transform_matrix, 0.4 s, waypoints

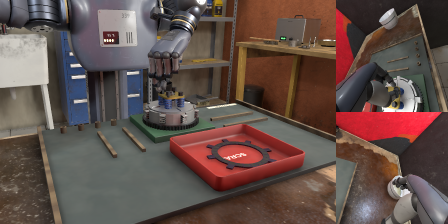R 461 -346 297, 0 0 -100, 92 -39 0, 96, tips 15 -12 123, 21 106 124, 4 106 125, -13 107 122, -28 104 102. L 434 26 111, 0 0 -100, -53 85 0, 0, tips 20 -37 123, 17 -58 125, 6 -45 62, -10 -43 56, -22 -41 51. Camera 1061 -232 268, -87 38 -31, 40 92 2
right matrix: 0.386 0.923 0.002 0.461 0.923 -0.386 0.001 -0.346 0.001 0.001 -1.000 0.297; gripper: 0.096; thumb: 0.015 -0.012 0.123; index: 0.021 0.106 0.124; middle: 0.004 0.106 0.125; ring: -0.013 0.107 0.122; little: -0.028 0.104 0.102
left matrix: -0.848 -0.530 0.002 0.434 -0.530 0.848 0.004 0.026 -0.004 0.003 -1.000 0.111; gripper: 0.000; thumb: 0.020 -0.037 0.123; index: 0.017 -0.058 0.125; middle: 0.006 -0.045 0.062; ring: -0.010 -0.043 0.056; little: -0.022 -0.041 0.051

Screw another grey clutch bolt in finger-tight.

right matrix: 0.386 0.923 0.001 0.461 0.923 -0.386 0.000 -0.346 0.001 0.001 -1.000 0.297
left matrix: -0.737 -0.676 -0.001 0.434 -0.676 0.737 0.005 0.025 -0.002 0.004 -1.000 0.111; thumb: 0.021 -0.037 0.124; ring: -0.011 -0.043 0.055; little: -0.021 -0.041 0.051
